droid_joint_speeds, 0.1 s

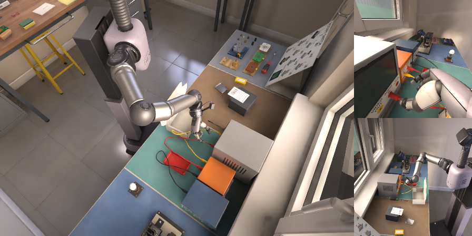R joints 100 59 54 117 45 95 18, 478 -305 119, 65 -17 -74, -40 -90 -15, 25, tips 13 14 105, 13 66 106, 6 37 61, -8 34 56. Torso joints 809. Base. Camera 464 -732 1003, -14 49 -86, 98 21 -4

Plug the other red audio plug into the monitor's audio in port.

[0.16, 0.11, 0.03, 0.28, 0.10, 0.20, 0.01, 0.62, 0.000, 0.000, 0.000, 0.000, 0.000, 0.000, 0.000, -0.011, 0.006, 0.000, 0.000, 0.000, 0.000, 0.000, 0.000, 0.00]
